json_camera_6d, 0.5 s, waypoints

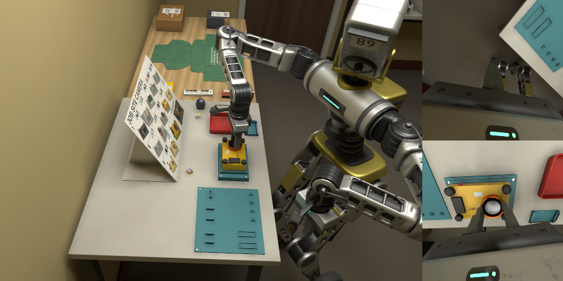R 89 3 1291, -4 74 67, -17 -66 73, 39. L 263 249 967, -4 74 67, -44 -61 66, 0. Base. Camera 942, 4 -74 -67
{"right": {"position": [0.089, 0.003, 1.291], "rotation": [-0.985, 0.086, -0.152, -0.171, -0.662, 0.730], "gripper": 0.039}, "left": {"position": [0.263, 0.249, 0.967], "rotation": [-0.897, 0.270, -0.350, -0.441, -0.612, 0.657], "gripper": 0.000}, "base": [0.000, 0.000, 0.000]}

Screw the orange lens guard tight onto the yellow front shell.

{"right": {"position": [0.088, 0.007, 1.296], "rotation": [-0.556, -0.571, 0.604, 0.830, -0.346, 0.437], "gripper": 0.039}, "left": {"position": [0.262, 0.248, 0.966], "rotation": [-0.896, 0.272, -0.350, -0.442, -0.611, 0.657], "gripper": 0.000}, "base": [0.000, 0.000, 0.000]}
